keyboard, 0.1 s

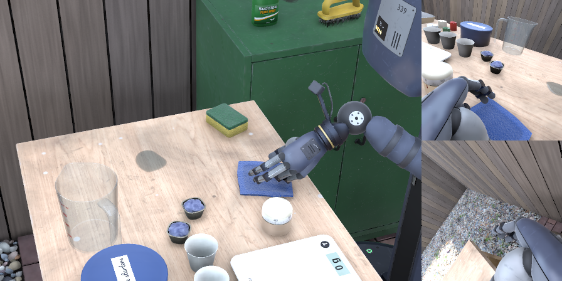R -27 660 1670, -42 33 -85, -77 36 52, 96, tips 15 -12 123, 21 106 124, 4 106 125, -13 107 122, -28 104 102. L 129 970 1231, -65 68 34, 50 5 87, 73, tips 15 -3 125, 24 -91 126, 6 -91 125, -10 -40 66, -22 -39 60. Camera 1893, 0 59 81, 100 -1 0

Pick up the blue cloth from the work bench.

L> f6
